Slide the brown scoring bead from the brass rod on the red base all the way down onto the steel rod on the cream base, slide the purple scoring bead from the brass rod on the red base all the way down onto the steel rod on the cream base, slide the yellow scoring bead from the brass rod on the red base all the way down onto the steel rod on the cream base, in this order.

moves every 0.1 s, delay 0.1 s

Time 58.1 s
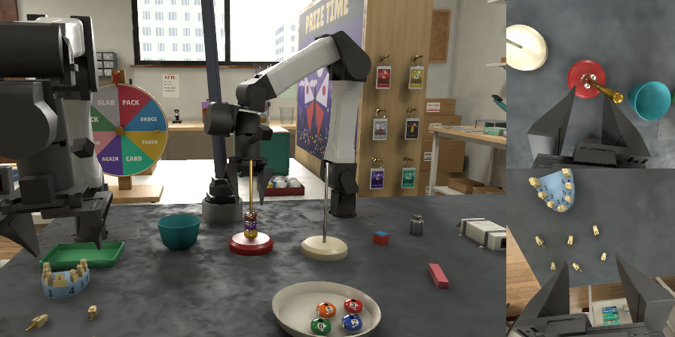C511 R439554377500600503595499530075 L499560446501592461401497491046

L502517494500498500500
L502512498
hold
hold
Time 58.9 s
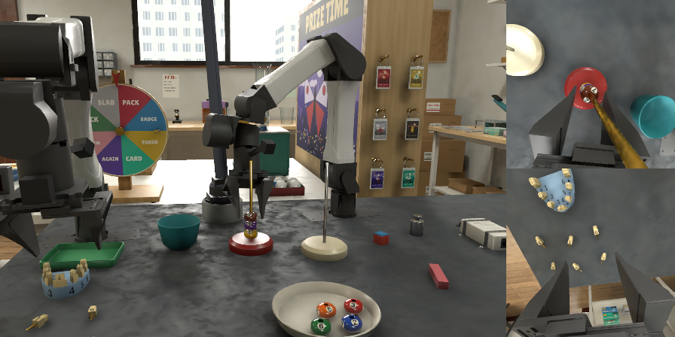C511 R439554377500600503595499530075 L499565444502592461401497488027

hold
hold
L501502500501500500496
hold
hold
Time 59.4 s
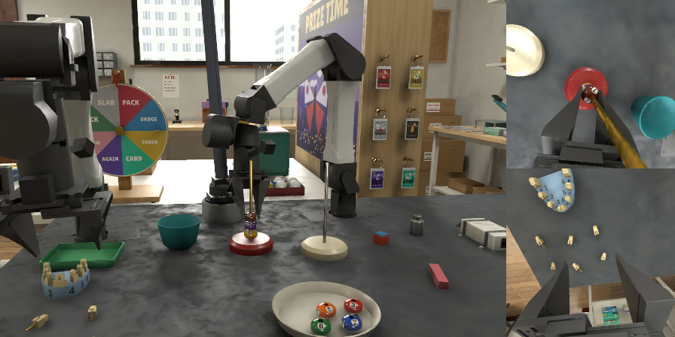C511 R439554377500600503595499530075 L499565443502592461401497488027

L499493500500500500500
L498484501
L499474500500500501500
L500468500
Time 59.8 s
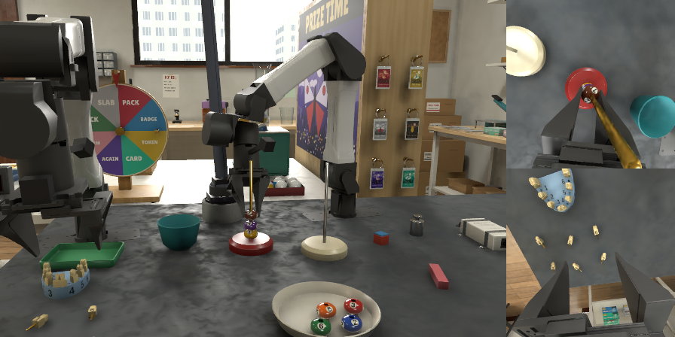C511 R439554377500600503595499530075 L499561443502592461401497488027

L499462500
L498459500
L498457500
L498457500
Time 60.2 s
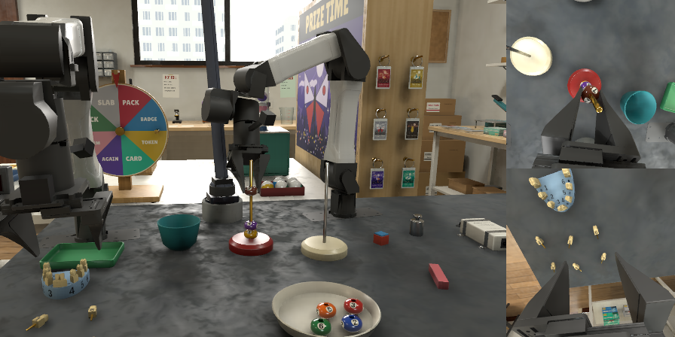C511 R439554377500600503595499530075 L499547443502592462401497488027

L498459500499500501500
L500464499499499501500
L509471498500498501500
L521479499500496500500
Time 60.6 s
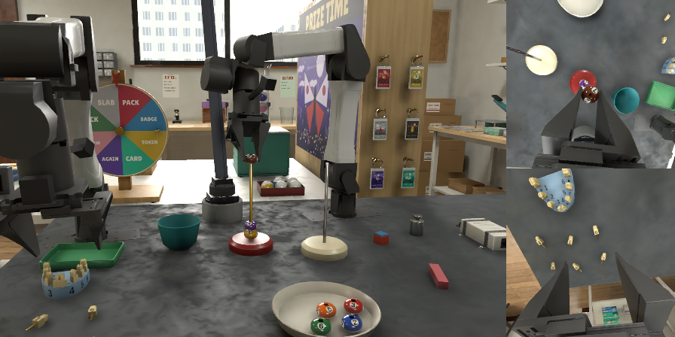C511 R439554377500600503595499530075 L500532443502592461401496487027

L537488500500492500500
L549495501500489500500
L556501501500487499500
L555504500500486499500
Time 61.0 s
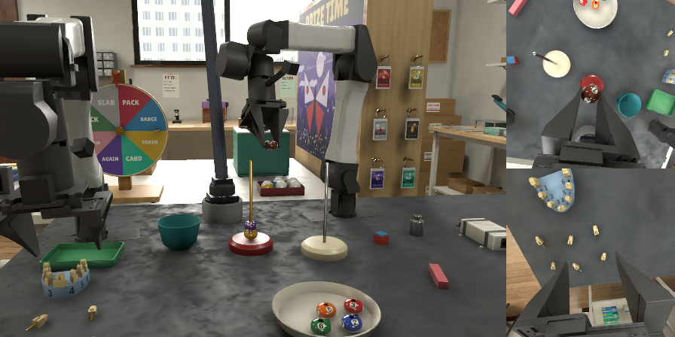C511 R439554377500600503595499530075 L515529443506592462403497476027

L544506499500487500500
L532506499499490501500
L518505499
L508503500500498500500
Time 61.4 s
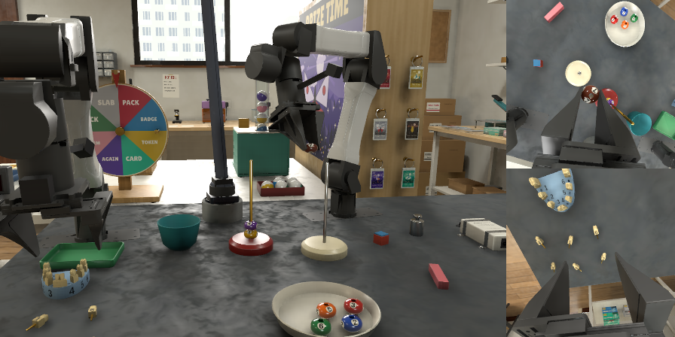C511 R439554377500600503595499530075 L530531442512592463408496461027

hold
L500501500
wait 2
L503501497500498500500
L505501494500496500500
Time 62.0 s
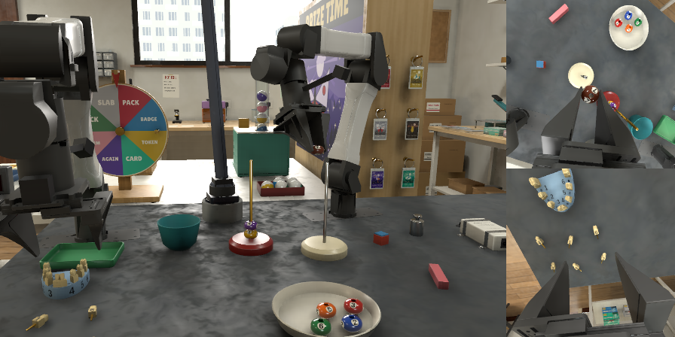C511 R439554377500600503595499530075 L532531442512592463408496460027

L508501491500494500500
L510500489500493501500
L509501491499494501500
L506503495500496500500
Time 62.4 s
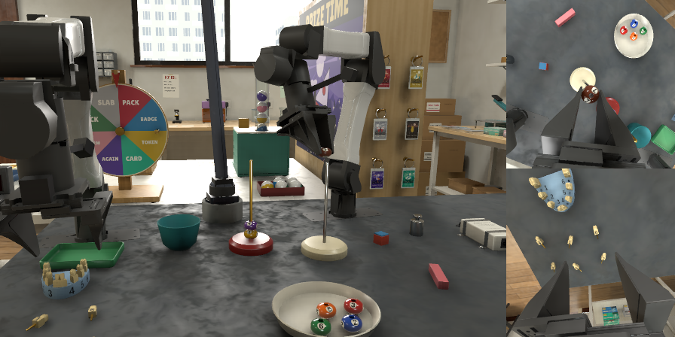C511 R439554377500600503595499530075 L535532439516592465412497452027

L502504498
L501503498
hold
hold
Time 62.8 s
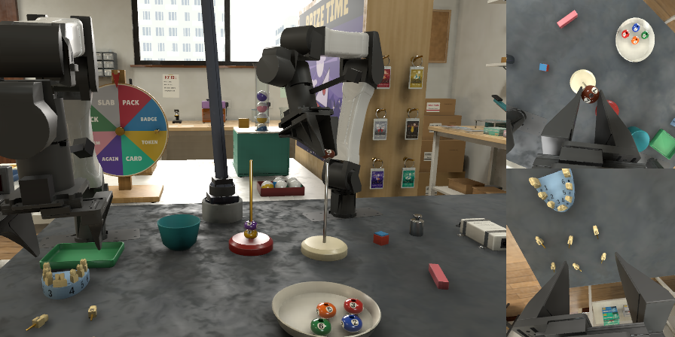C511 R439554377500600503595499530075 L536532438516592465413497451027

L501503500500500500500
L501504500
L501506500
L500506499
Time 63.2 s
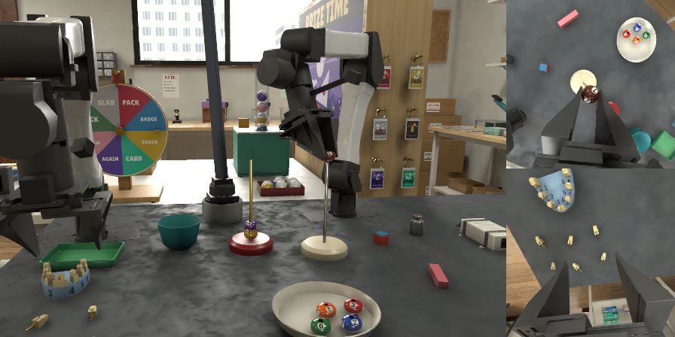C511 R439554377500600503595499530075 L536534438517592465413497451027

L500506499499500501500
L501507500
L502505500
hold
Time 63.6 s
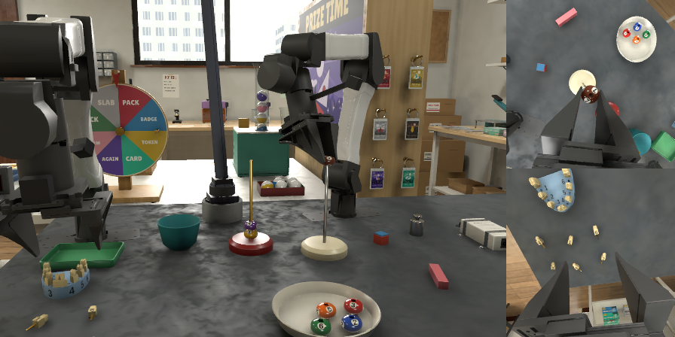C511 R439554377500600503595499530075 L536536438515592464413496451027

L502501500
hold
L502502500
L501511500
L501523499499500500500
